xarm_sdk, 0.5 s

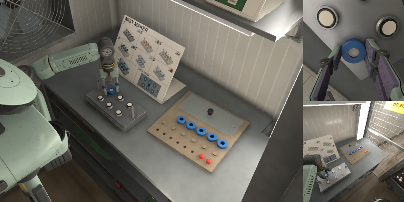R 650 191 62, 0 0 -100, -80 60 0, 42. Camera 33 -721 1074, 49 50 -71, 71 -70 0
arm.set_servo_cartesian([650.0, 191.3, 62.1, 179.8, 0.1, -126.9])
arm.set_gripper_position(299)

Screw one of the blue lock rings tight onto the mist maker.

arm.set_servo_cartesian([649.3, 190.7, 63.1, 179.8, 0.1, -143.1])
arm.set_gripper_position(258)
